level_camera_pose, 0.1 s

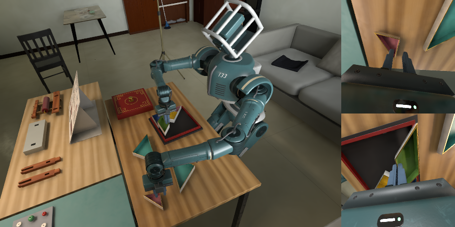R -83 783 890, 0 100 0, -90 0 -43, 2. L -106 787 442, 0 100 0, 97 0 23, 24. Base. Camera 858, -5 63 77, 100 8 0
R479696473500600500410500457002 L474697360500600500597500523024 B500500500

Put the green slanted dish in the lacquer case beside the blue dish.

R479698473500600500410500457000 L474697361
